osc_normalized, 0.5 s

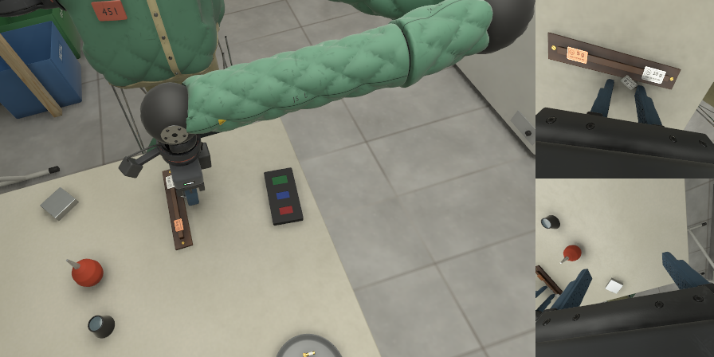R 690 -267 181, 0 0 -100, 0 -100 0, 110. L 559 72 13, 2 -13 -99, -99 -15 0, 34. Camera 934 204 609, -53 3 -85, 17 98 -8

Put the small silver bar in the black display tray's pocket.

[0.000, 0.000, 0.000, 0.000, 0.000, 0.000, -1.00, -0.012, -0.011, -0.003, 0.144, 0.024, 0.143, 0.38]
